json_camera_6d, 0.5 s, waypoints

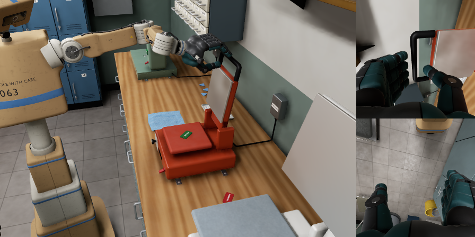R -650 386 856, 1 83 55, 90 -25 36, 156, tips 0 -96 181, 43 93 184, 14 93 184, -14 93 184, -43 93 184. L 175 -266 1240, 87 8 48, -33 83 46, 40, tips 0 35 180, 43 -31 184, 14 -31 184, -14 -31 184, -43 -31 184. Camera 1002, -1 -83 -55
{"right": {"position": [-0.650, 0.386, 0.856], "rotation": [-0.438, -0.494, 0.751, 0.899, -0.247, 0.362], "gripper": 0.156, "thumb": [0.000, -0.096, 0.181], "index": [0.043, 0.093, 0.184], "middle": [0.014, 0.093, 0.184], "ring": [-0.014, 0.093, 0.184], "little": [-0.043, 0.093, 0.184]}, "left": {"position": [0.175, -0.266, 1.240], "rotation": [0.359, 0.558, -0.748, -0.326, 0.826, 0.460], "gripper": 0.040, "thumb": [0.000, 0.035, 0.180], "index": [0.043, -0.031, 0.184], "middle": [0.014, -0.031, 0.184], "ring": [-0.014, -0.031, 0.184], "little": [-0.043, -0.031, 0.184]}}

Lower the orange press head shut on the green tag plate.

{"right": {"position": [-0.650, 0.387, 0.856], "rotation": [-0.438, -0.493, 0.752, 0.899, -0.247, 0.361], "gripper": 0.156, "thumb": [0.000, -0.096, 0.181], "index": [0.043, 0.093, 0.184], "middle": [0.014, 0.093, 0.184], "ring": [-0.014, 0.093, 0.184], "little": [-0.043, 0.093, 0.184]}, "left": {"position": [0.194, -0.273, 1.245], "rotation": [0.370, 0.536, -0.759, -0.275, 0.843, 0.462], "gripper": 0.041, "thumb": [0.000, 0.035, 0.181], "index": [0.043, -0.031, 0.183], "middle": [0.014, -0.031, 0.183], "ring": [-0.014, -0.031, 0.183], "little": [-0.043, -0.031, 0.183]}}
